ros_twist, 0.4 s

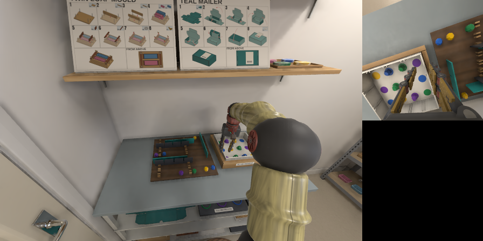R 504 -283 113, 0 0 -100, 46 89 0, 37. Base. Camera 60 160 707, 79 -26 -56, -31 -95 0

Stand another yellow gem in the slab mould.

twist: {linear: {x: -0.055, y: 0.231, z: -0.038}, angular: {x: 0.00, y: 0.01, z: -0.39}}
gripper: {position: 0.038}
cmd_vel: {linear: {x: 0.000, y: 0.000}, angular: {z: 0.000}}
